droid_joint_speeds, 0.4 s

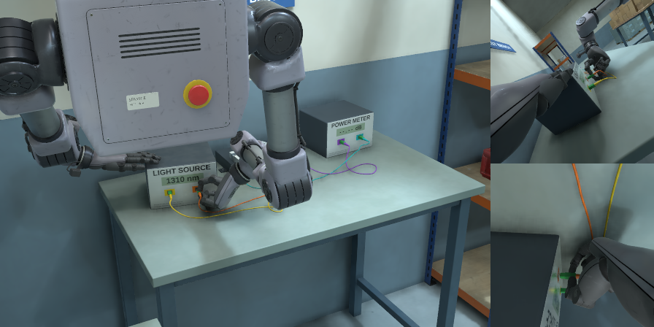R joints 2 9 89 56 -73 128, 494 -164 50, 59 80 -8, -27 11 -96, 0, tips 15 36 108, 22 55 109, 5 45 63, -12 43 56, -28 40 51. L joints 39 -6 42 58 -80 -95, 571 9 74, 3 -42 -91, -2 90 -42, 29, tips 56 -104 74, 30 -143 97, 5 -153 102, -20 -144 98, -44 -122 85. Torso joints 606. Base. Camera -971 153 789, 87 -28 -40, -32 -95 -3

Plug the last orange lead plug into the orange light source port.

[0.03, -0.01, -0.03, -0.01, 0.00, -0.01, 1.00, 0.000, 0.003, -0.002, 0.000, -0.003, -0.002, 0.000, 0.000, -0.002, 0.000, 0.000, 0.000, -0.001, 0.002, 0.000, 0.00, 0.00, 0.00, 0.00, 0.00, 0.00, 0.85, 0.000, 0.000, 0.000, 0.000, 0.000, 0.000, 0.000, 0.000, 0.000, 0.000, 0.000, 0.000, 0.000, 0.000, 0.000, 0.000, 0.000, 0.000, 0.000]
